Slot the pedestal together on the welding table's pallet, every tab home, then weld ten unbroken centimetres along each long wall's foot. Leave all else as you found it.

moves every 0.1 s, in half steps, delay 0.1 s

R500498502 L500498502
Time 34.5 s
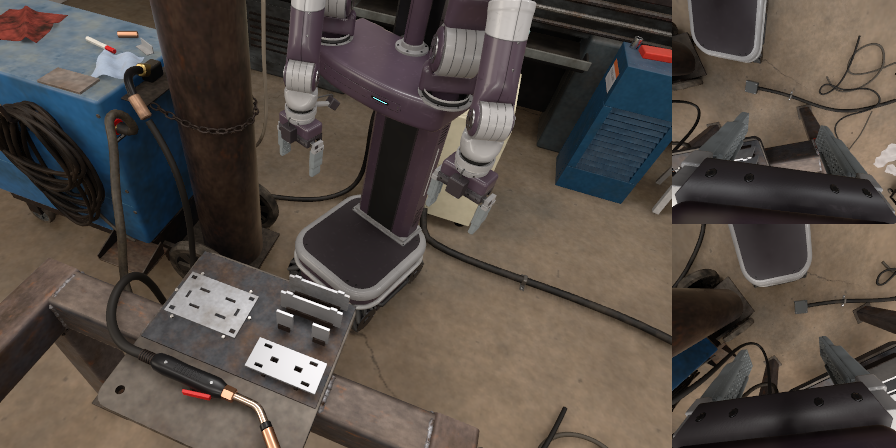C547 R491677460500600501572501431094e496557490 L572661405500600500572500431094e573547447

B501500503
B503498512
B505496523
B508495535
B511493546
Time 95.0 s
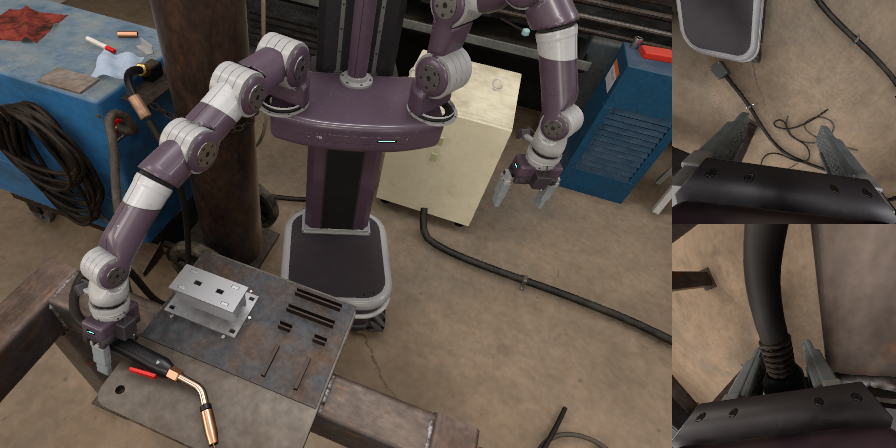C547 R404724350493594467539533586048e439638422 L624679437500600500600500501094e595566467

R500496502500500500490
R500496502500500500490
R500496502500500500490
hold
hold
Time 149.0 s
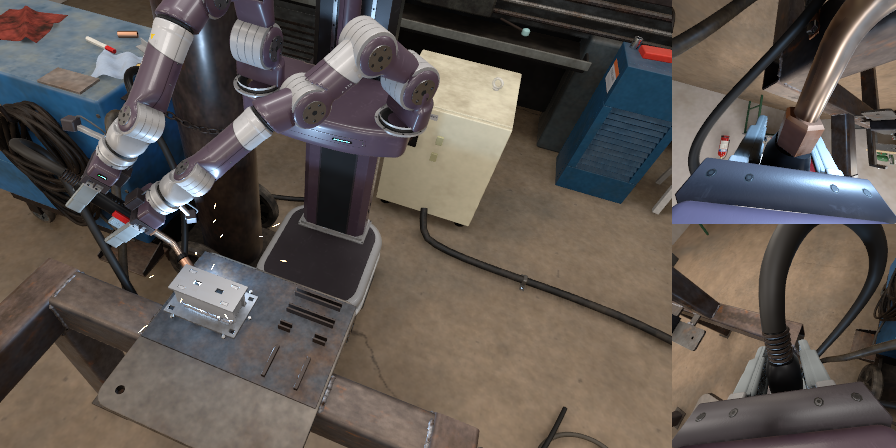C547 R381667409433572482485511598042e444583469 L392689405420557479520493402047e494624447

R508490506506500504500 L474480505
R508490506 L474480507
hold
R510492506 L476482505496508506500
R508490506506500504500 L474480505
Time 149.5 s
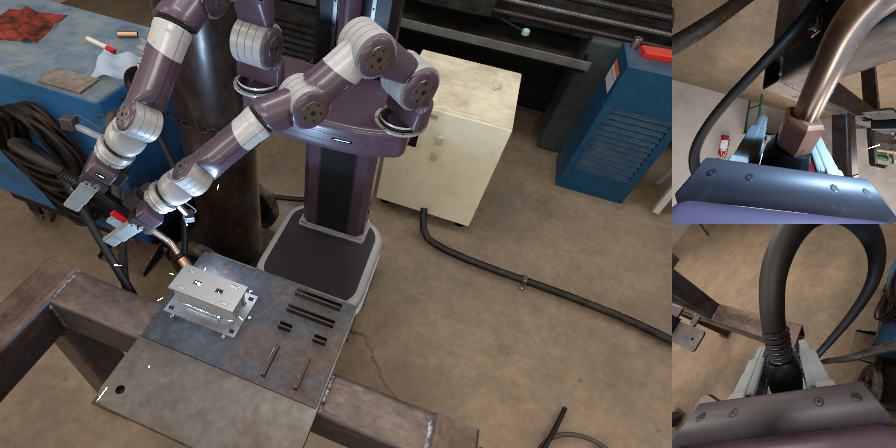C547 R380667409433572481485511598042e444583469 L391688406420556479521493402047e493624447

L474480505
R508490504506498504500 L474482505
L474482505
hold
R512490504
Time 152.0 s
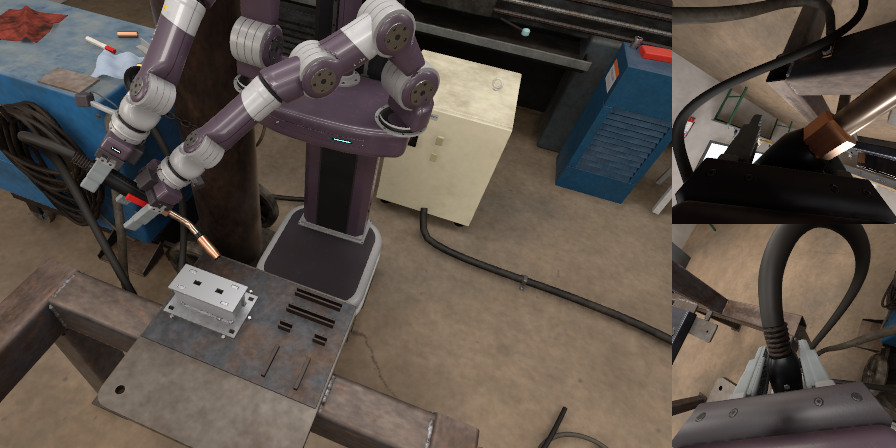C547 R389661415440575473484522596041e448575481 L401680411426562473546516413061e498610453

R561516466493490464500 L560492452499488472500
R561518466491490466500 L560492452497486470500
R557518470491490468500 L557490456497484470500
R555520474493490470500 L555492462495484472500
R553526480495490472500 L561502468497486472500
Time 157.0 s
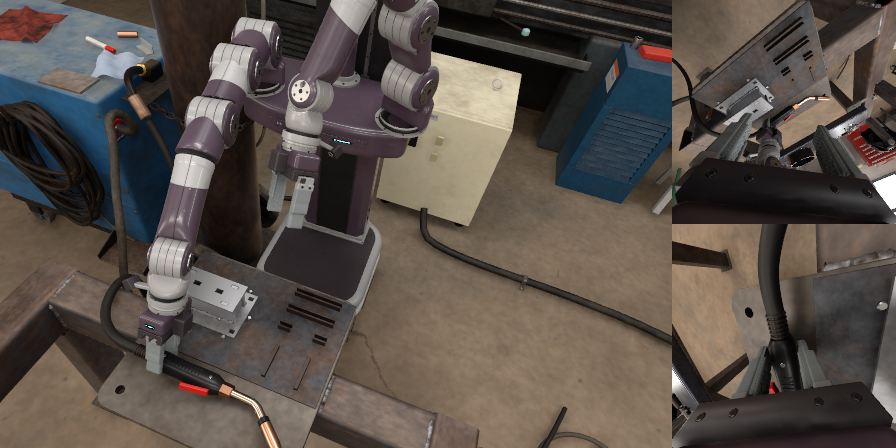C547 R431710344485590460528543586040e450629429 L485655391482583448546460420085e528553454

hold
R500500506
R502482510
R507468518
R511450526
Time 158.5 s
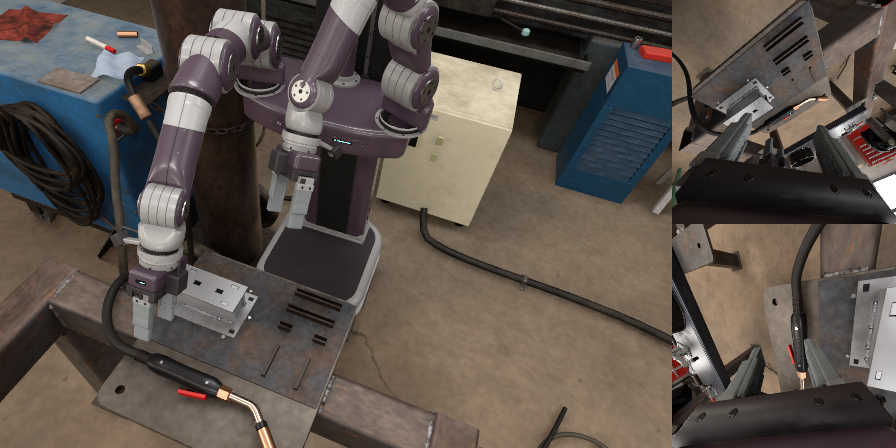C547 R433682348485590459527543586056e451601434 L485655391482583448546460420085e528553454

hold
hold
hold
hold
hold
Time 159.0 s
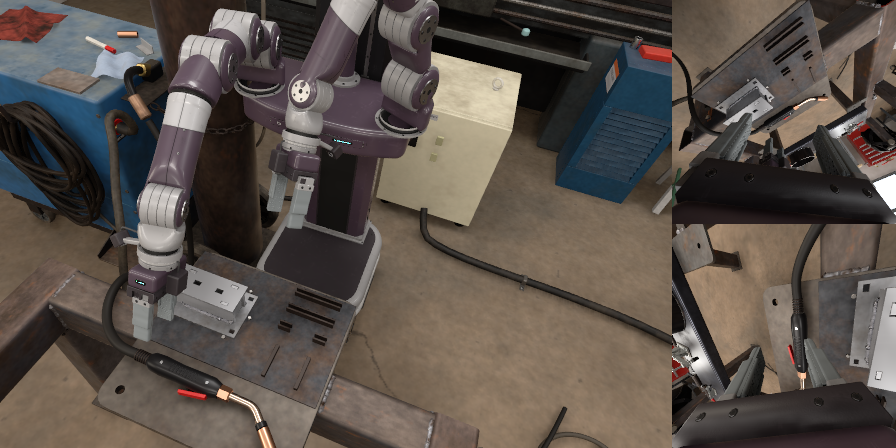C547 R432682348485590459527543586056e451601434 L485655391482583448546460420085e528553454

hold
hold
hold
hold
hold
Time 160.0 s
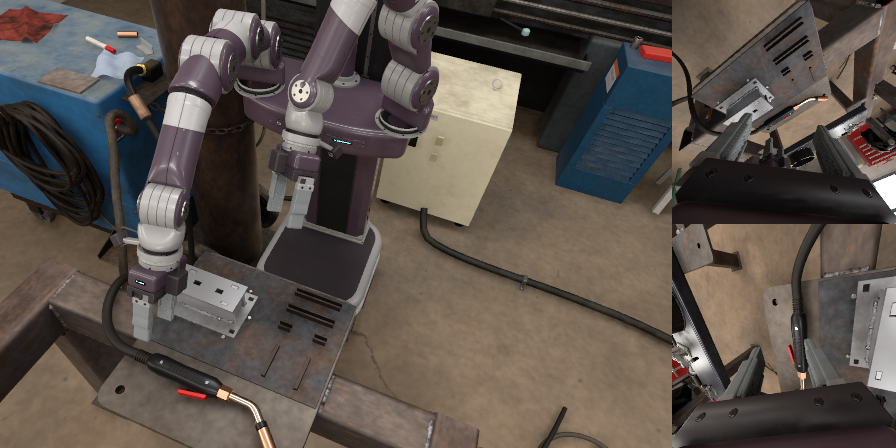C547 R432682348485590459527543586056e451601434 L485655391482583448546460420085e528553454

hold
hold
hold
hold
hold
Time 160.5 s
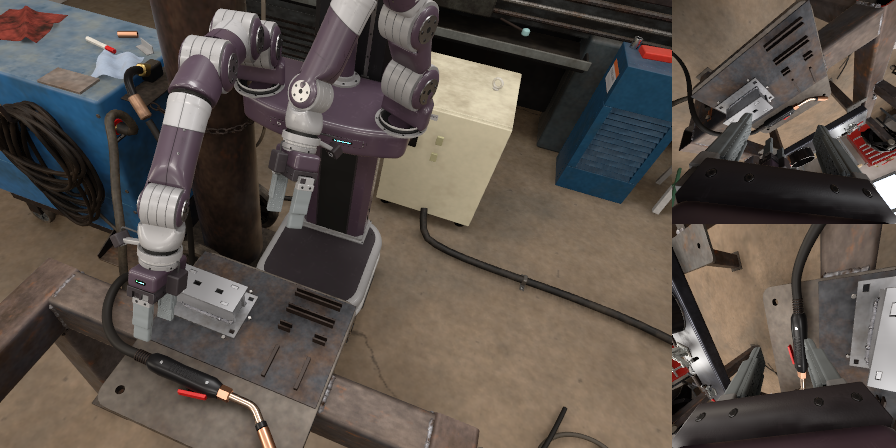C547 R432682348485590459527543586056e451601434 L485655391482583448546460420085e528553454

hold
hold
hold
hold
hold
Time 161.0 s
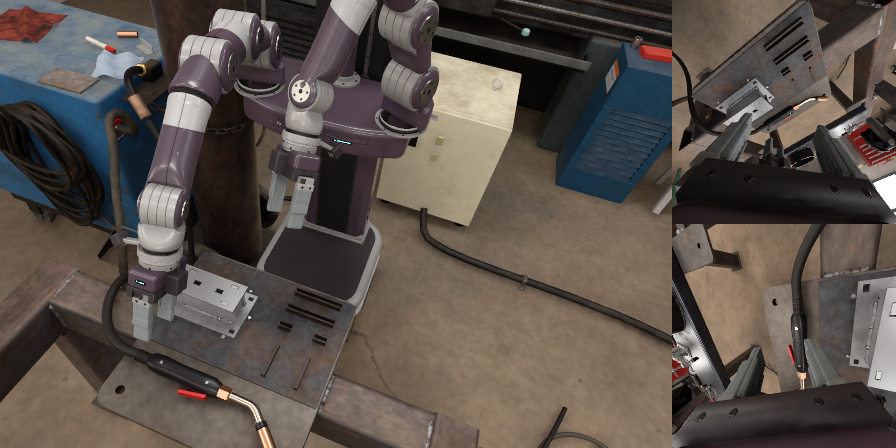C547 R432682348485590459527543586056e451601434 L485655391482583448546460420085e528553454

done
